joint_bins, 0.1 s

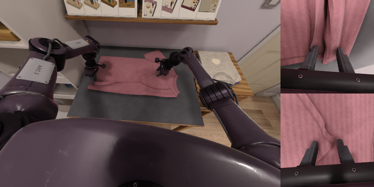R joints 58 4 -43 32 -62 -30 -12, 661 -24 33, 19 36 -91, 96 12 25, 39. L joints 82 34 -126 39 -79 23 10, 486 456 25, -35 10 -93, -94 -8 34, 38. Torso joints 769. Base. Head 11 62. Camera 121 14 661, 46 9 -88, 20 -98 0

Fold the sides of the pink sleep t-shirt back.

128 129 127 130 131 128 127 95 126 122 124 117 126 134 123 88 128 128 128 128 128 128
